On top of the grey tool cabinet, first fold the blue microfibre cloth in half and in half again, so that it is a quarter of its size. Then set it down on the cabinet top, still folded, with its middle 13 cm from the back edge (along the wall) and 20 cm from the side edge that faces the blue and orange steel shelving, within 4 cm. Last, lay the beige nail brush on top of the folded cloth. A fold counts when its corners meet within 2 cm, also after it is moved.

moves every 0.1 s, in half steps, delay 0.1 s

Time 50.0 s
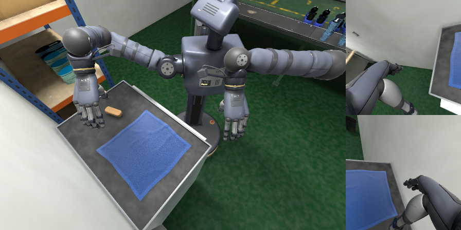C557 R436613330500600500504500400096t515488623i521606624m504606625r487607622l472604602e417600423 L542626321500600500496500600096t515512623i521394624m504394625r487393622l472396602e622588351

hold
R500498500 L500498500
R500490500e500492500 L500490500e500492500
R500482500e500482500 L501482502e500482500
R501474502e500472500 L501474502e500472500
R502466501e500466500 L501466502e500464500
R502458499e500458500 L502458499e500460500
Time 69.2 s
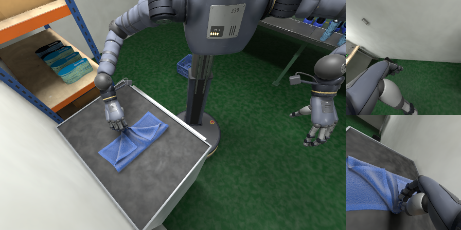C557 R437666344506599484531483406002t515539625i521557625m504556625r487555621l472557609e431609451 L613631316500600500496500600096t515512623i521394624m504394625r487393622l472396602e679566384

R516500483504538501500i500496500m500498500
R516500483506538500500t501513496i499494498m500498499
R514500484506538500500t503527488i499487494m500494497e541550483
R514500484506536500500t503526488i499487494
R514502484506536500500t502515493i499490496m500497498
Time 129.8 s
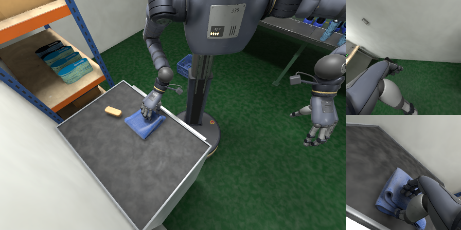C557 R470674363491599489435486425040t515519624i521574626m504574625r488575622l472577610e468625465 L613631316500600500496500600096t515512623i521394624m504394625r487393622l472396602e679566384

R497500497t500505500i500494500m500495500r500495500l500491500
R496500495502500499500i500494500m500495500r500495500
R496498495t500504500i500494500m500495500r500495500l500497499
R495498495501502498500t500504500m500495500r500496500l500498499
R495498495501500498500t500504500l500499500
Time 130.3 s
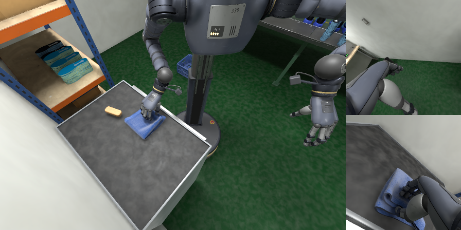C557 R469674362491599490435487425028t515525624i521567626m504568625r488568622l472569609e467626464 L613631316500600500496500600096t515512623i521394624m504394625r487393622l472396602e679566384

R497498497t500507498i500495498m500498499r500493500l500493500
R498498499t502520494i499487496m500494498r500493500l500493500
Rt502525491i499485495m500493497r500494500
Rt502516495i499491498m500495499
Rt500506498i500495499m500499500r500498500l500498500
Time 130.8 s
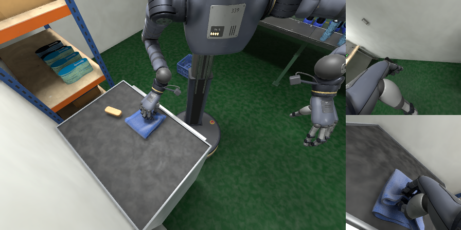C557 R469674362492599491435488425005t516539621i521558623m504561623r488560622l472562609e466626463 L613631316500600500496500600096t515512623i521394624m504394625r487393622l472396602e679566384

Rt500502500i500496500m500500501r500498500l500498500
Rt500504499i500495499m500498500r500497500l500497500
R499500498500502500500t502517493i499488496m500494498r500497500
R497498497t504530485i499481492m500491497l501497500
R497498497t504530484i499481492m500491497r500498500
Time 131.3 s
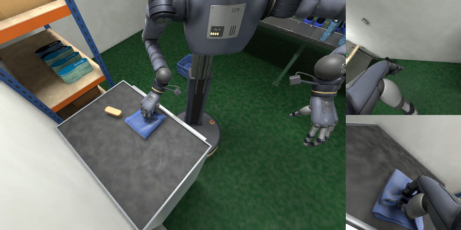C557 R469674361492599491435488425004t516539622i520557624m504559624r488556622l472558609e466627463 L613631316500600500496500600096t515512623i521394624m504394625r487393622l472396602e679566384

R497498497t504530484i500480492l500498500
R497498497t504530484m501491497r500498500l500498500
R497498497499500502500t505531483i503479491r500498500l500498500
R497496497497500503500t506532483i503478491m501490496r500497500l500498500
R498496499497500503500l500498500
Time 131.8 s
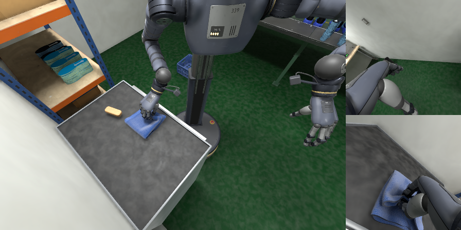C557 R468673360491599490435486426003t515539622i518557625m504557624r488553622l472555609e466627462 L613631316500600500496500600096t515512623i521394624m504394625r487393622l472396602e679566384

R500492500495500504500t504533482i500477490
R502490501493500506500i496477490m501490496r500498500l500498500e503492510
R501490502492500508500i496476489e503492512
R499490502490500509500t503533482l500498500
Ri498475489r500499500
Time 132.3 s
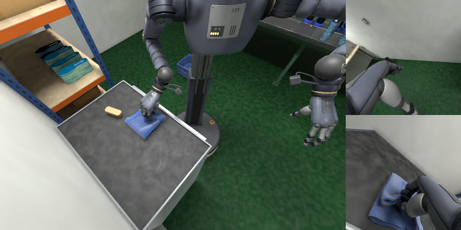C557 R467671360485598484436478427001t517540622i522557626m504555624r488550622l472552609e467626464 L613631316500600500496500600096t515512623i521394624m504394625r487393622l472396602e679565384

R501496502
Rt503534481m501490495r500499500
Rl500499500
Ri498474488r500499500
R499492498497500503500t503535481
R497472497486500510500
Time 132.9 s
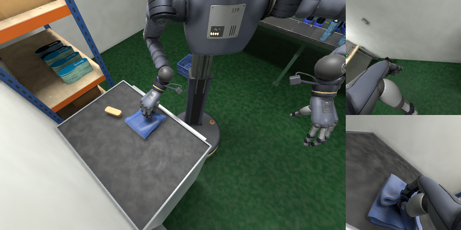C557 R467670360484597482436476427001t517540623i521557626m505555624r488549622l472551609e468625465 L613631316500600500496500600096t515512623i521394624m504394625r487393622l472396602e679566384

R492456492480500518500m500489495
R482448480479500520500t503535480r500499500
R473448468480500518500i498473488l500499500
R464452460482500517500e484514480
R458460453490500515500i498472487e473524464
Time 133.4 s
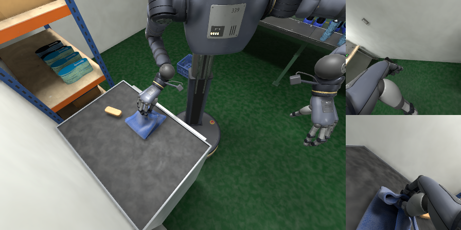C557 R462658355470589466441454433000t517541623i521558627m503555625r488548622l472550609e470625466 L613631316500600500496500600096t515512623i521394624m504394625r487393622l472396602e679566384

R455468448503504510500t504535480m501488495e469536442
R458476452511504501500r500499500e467536432
R468486465516502489500e461524442
R477494477516498481500t504536480
R480496481517498479500i498472487
